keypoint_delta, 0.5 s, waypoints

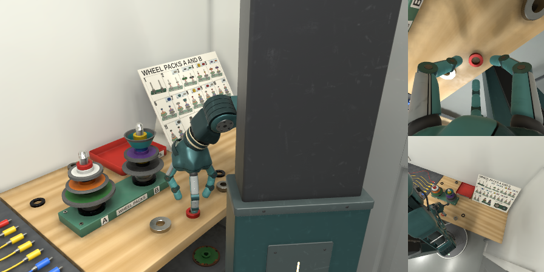R -33 491 713, 0 100 0, 92 0 -39, 61, tips 0 -38 153, 34 20 153, -33 19 152. Base. Camera 541, 0 41 91, 100 1 0

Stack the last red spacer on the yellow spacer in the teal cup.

R500519501510499496490499504t500506500i495497500m504497500 B500500500
